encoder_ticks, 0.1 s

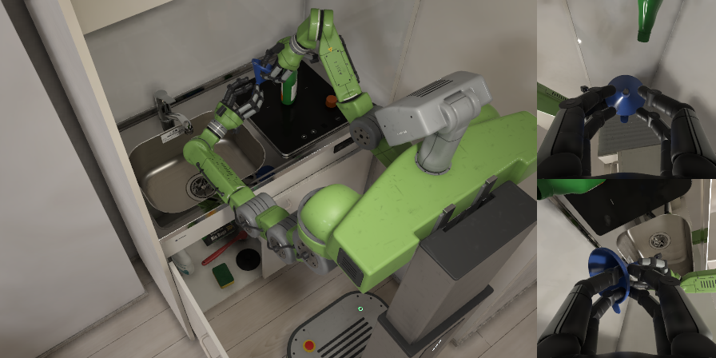R joints -8 28 68 46 142 140 -10, 659 -50 989, 47 32 -82, -83 49 -28, 0, tips 18 -6 147, 18 9 147, -18 6 146, -18 -9 146. L joints 2 39 9 46 144 -98 -148, 683 -6 935, 16 -90 41, 99 16 -6, 29, tips 19 23 147, 18 -23 146, -18 -23 147, -18 23 147. Torso joints 635. Camera -276 593 2004, 49 -33 -81, -57 -82 -1
1954,2368,2818,2568,3660,3635,1933,0,18,-6,147,18,9,147,-18,6,146,-18,-9,146,2074,2487,2146,2567,3683,933,370,29,19,23,147,18,-23,146,-18,-23,147,-18,23,147,635

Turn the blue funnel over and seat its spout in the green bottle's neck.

1958,2381,2821,2555,3652,3643,1924,0,18,6,141,18,-8,139,-18,-8,139,-18,5,139,2097,2485,2136,2562,3701,896,380,29,19,23,147,18,-23,147,-18,-23,147,-18,23,147,635
